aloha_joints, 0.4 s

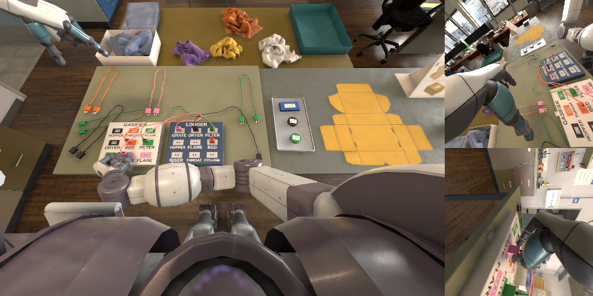R joints 33 -9 -94 101 -27 -72 -3, 300 439 75, 80 -1 -60, 4 100 4, 10, tips 22 37 153, 24 80 155, 9 55 79. L joints 91 81 -80 98 121 -74 -62, 560 468 348, 0 0 -100, -26 97 0, 85, tips 22 14 152, 22 -129 153, 8 -54 93. Torso joints 563. Base. Head 0 69. Camera 91 0 697, 36 0 -93, 0 -100 0
[1.580, 1.414, -1.389, 1.714, 2.113, -1.290, -1.077, 0.72, 0.022, 0.014, 0.152, 0.022, -0.129, 0.153, 0.008, -0.054, 0.093, 0.575, -0.155, -1.632, 1.756, -0.478, -1.264, -0.059, 0.09, 0.022, 0.037, 0.153, 0.024, 0.080, 0.155, 0.009, 0.055, 0.079, 0.563, 0.000, 0.000, 0.000, -0.001, 1.198]

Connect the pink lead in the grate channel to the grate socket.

[1.580, 1.414, -1.389, 1.712, 2.113, -1.290, -1.078, 0.72, 0.021, 0.014, 0.152, 0.023, -0.130, 0.153, 0.008, -0.054, 0.094, 0.624, -0.186, -1.575, 1.845, -0.393, -1.350, -0.148, 0.15, 0.022, 0.031, 0.153, 0.022, 0.085, 0.155, 0.009, 0.054, 0.085, 0.563, 0.000, 0.000, 0.000, -0.001, 1.198]
